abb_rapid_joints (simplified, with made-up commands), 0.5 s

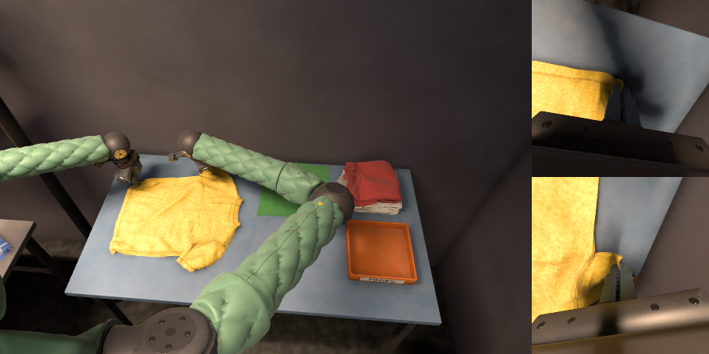R joints 65 47 -79 98 52 -76 -52, 863 -270 43, 36 -9 -93, 90 29 32, 3. L joints 83 22 -103 86 79 -70 -37, 842 -14 24, 10 -3 -99, 97 -24 10, 3. Torso joints 687. Base. Camera -86 -366 1097, 63 -9 -77, -15 -99 -1
T_ROB_R: MoveAbsJ [65.4,46.7,-79.1,98.2,51.8,-75.9,-52.0], v10, fine, tool0;
T_ROB_R: g_MoveTo 2.6;
T_ROB_L: MoveAbsJ [82.9,22.1,-103.5,86.1,79.0,-69.6,-36.7], v10, fine, tool0;
T_ROB_L: g_MoveTo 3.1;
Set_torso [687.4];
Set_base [0.0,0.0,0.0];

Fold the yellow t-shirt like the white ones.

T_ROB_R: MoveAbsJ [65.4,46.7,-79.1,98.3,51.7,-75.9,-51.8], v10, fine, tool0;
T_ROB_R: g_MoveTo 4.4;
T_ROB_L: MoveAbsJ [82.9,22.2,-103.5,86.2,78.9,-69.6,-36.6], v10, fine, tool0;
T_ROB_L: g_MoveTo 5.5;
